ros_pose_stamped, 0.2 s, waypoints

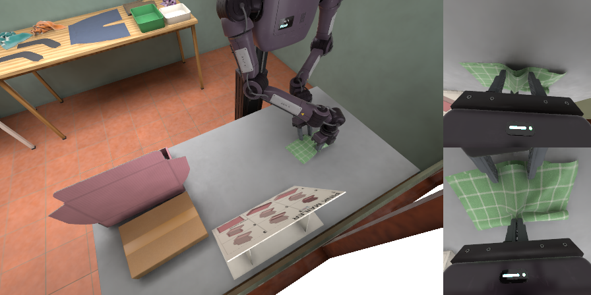R 467 45 32, 6 0 -100, -1 100 0, 2. L 373 44 24, 50 2 -87, -2 100 1, 48. Base. Camera 774 -606 885, -52 22 -83, 45 89 -4
right_pose: {position: {x: 0.4667, y: 0.0454, z: 0.0320}, orientation: {x: -0.007, y: 1.000, z: 0.000, w: 0.028}}
right_gripper: {position: 0.0018}
left_pose: {position: {x: 0.3731, y: 0.0444, z: 0.0239}, orientation: {x: -0.010, y: 0.966, z: 0.005, w: 0.259}}
left_gripper: {position: 0.0483}
base: {forward: 0.0000, left: 0.0000, turn_left: 0.000}

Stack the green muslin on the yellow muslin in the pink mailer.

right_pose: {position: {x: 0.4671, y: 0.0453, z: 0.0337}, orientation: {x: -0.007, y: 1.000, z: 0.000, w: 0.028}}
right_gripper: {position: 0.0000}
left_pose: {position: {x: 0.3732, y: 0.0443, z: 0.0237}, orientation: {x: -0.010, y: 0.966, z: 0.005, w: 0.259}}
